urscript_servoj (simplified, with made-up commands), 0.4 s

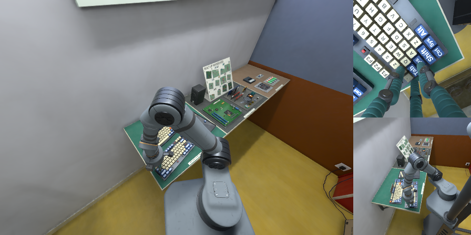R joints 10 -83 33 133 -4 17 -63, 293 239 46, 0 0 -100, -74 -68 0, 28. Torso joints 853. Base. Camera 18 158 790, 66 -9 -74, -13 -99 0
servoj([0.1688, -1.4539, 0.5702, 2.3177, -0.0755, 0.2939, -1.1001])
rq_move(199)
set_torso([0.853])
set_base([0.000, 0.000, 0.0000])

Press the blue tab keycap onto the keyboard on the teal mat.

servoj([0.1718, -1.4659, 0.5667, 2.3302, -0.0730, 0.2836, -1.0883])
rq_move(255)
set_base([0.000, 0.000, 0.0001])
